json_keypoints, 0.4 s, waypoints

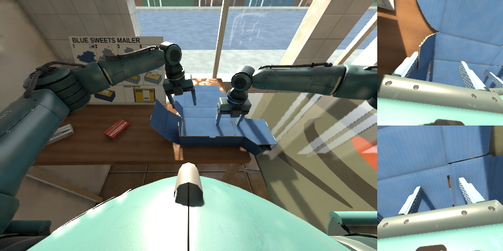R 480 -171 15, 2 0 -100, 0 -100 0, 79. L 548 21 65, 0 -19 -98, -1 -98 19, 86. Base. Head 0 49. Camera 105 1 421, 66 0 -75, 0 -100 0
{"right": {"points": [477.7, -171.4, 134.7, 479.9, -121.8, 14.8, 480.3, -220.6, 14.6]}, "left": {"points": [548.4, 44.1, 182.4, 547.8, -31.2, 75.0, 548.4, 72.6, 54.4]}, "base": [0.0, 0.0, 0.000], "head": [-0.001, 0.851]}

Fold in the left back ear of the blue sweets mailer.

{"right": {"points": [476.0, -172.6, 115.8, 476.2, -122.9, -4.1, 477.6, -221.9, -4.2]}, "left": {"points": [550.4, 14.2, 176.4, 548.8, -45.8, 66.3, 549.6, 25.3, 51.5]}}
